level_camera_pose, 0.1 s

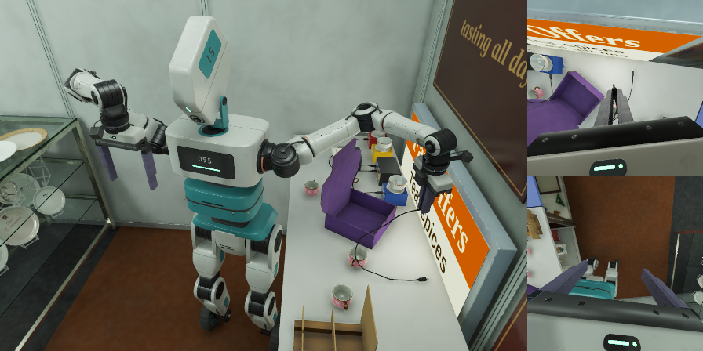R -391 590 842, 0 100 0, -94 0 34, 128. L 478 741 871, 10 98 15, 19 13 -97, 10. Base. Camera 1030, -2 57 82, 100 3 0
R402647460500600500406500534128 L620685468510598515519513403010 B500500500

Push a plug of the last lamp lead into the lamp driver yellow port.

R402648460500600500406500534128 L619685467510598515519513403000 B501500507
